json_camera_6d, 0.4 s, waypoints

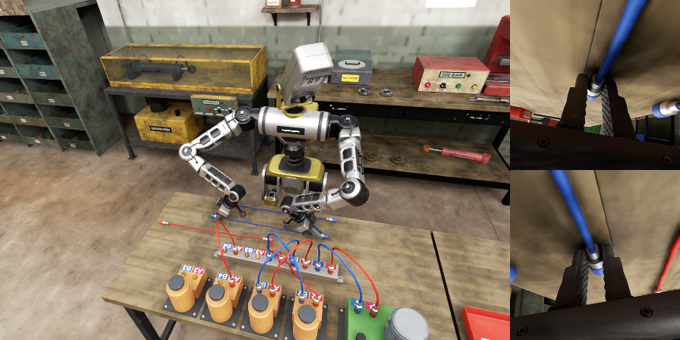R -179 222 1390, -48 58 66, -29 60 -74, 16. L 288 284 1268, 70 66 28, 27 -61 74, 16. Base. Camera 1838, -6 -79 -62
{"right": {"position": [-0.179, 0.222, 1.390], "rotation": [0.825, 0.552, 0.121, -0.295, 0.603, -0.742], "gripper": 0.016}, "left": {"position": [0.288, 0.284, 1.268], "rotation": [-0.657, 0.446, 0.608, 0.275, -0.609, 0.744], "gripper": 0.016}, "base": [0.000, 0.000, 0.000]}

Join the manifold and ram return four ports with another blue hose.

{"right": {"position": [-0.177, 0.199, 1.332], "rotation": [0.912, 0.374, -0.168, -0.373, 0.585, -0.720], "gripper": 0.000}, "left": {"position": [0.240, 0.257, 1.240], "rotation": [-0.886, 0.284, 0.367, 0.122, -0.621, 0.774], "gripper": 0.000}, "base": [0.000, 0.000, 0.000]}
